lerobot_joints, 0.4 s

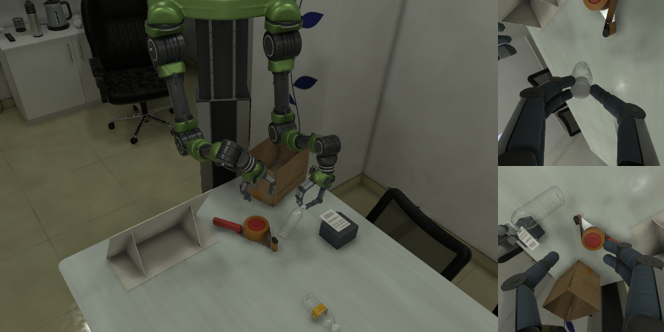R joints -25 16 105 46 -92 132, 488 88 1063, -4 21 -98, -4 -98 -21, 66, tips 0 -42 145, 12 40 146, -12 41 146. L joints 18 4 116 4 -104 -96, 519 253 1029, 32 -61 -72, 4 77 -64, 21, tips 0 21 145, 12 -16 146, -12 -18 146. Torso joints 731. Base. Camera 1646 -131 2131, -77 12 -62, 13 99 2
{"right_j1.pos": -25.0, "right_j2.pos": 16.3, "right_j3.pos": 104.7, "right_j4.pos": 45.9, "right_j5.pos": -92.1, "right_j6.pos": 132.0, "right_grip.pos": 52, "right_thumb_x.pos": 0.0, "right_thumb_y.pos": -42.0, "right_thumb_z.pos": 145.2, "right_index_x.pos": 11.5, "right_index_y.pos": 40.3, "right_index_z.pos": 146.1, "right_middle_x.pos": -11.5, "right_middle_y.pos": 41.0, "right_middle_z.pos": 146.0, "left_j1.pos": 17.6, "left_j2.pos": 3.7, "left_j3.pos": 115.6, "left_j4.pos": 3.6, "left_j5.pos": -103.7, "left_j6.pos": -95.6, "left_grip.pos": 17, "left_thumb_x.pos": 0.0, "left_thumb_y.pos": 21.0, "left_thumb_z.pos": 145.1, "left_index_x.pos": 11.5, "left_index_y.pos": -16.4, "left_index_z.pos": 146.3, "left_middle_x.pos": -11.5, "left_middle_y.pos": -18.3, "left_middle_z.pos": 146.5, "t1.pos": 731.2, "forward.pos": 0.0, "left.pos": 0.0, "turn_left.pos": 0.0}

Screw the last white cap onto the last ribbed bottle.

{"right_j1.pos": -20.0, "right_j2.pos": 24.2, "right_j3.pos": 99.0, "right_j4.pos": 54.1, "right_j5.pos": -96.3, "right_j6.pos": 131.3, "right_grip.pos": 53, "right_thumb_x.pos": 0.0, "right_thumb_y.pos": -42.5, "right_thumb_z.pos": 145.2, "right_index_x.pos": 11.5, "right_index_y.pos": 40.7, "right_index_z.pos": 146.1, "right_middle_x.pos": -11.5, "right_middle_y.pos": 41.4, "right_middle_z.pos": 146.0, "left_j1.pos": 18.0, "left_j2.pos": -3.9, "left_j3.pos": 120.7, "left_j4.pos": 26.0, "left_j5.pos": -102.6, "left_j6.pos": -51.0, "left_grip.pos": 5, "left_thumb_x.pos": 0.0, "left_thumb_y.pos": 7.1, "left_thumb_z.pos": 140.5, "left_index_x.pos": 11.5, "left_index_y.pos": -5.1, "left_index_z.pos": 142.7, "left_middle_x.pos": -11.5, "left_middle_y.pos": -5.9, "left_middle_z.pos": 142.7, "t1.pos": 731.2, "forward.pos": 0.1, "left.pos": -0.1, "turn_left.pos": 0.0}
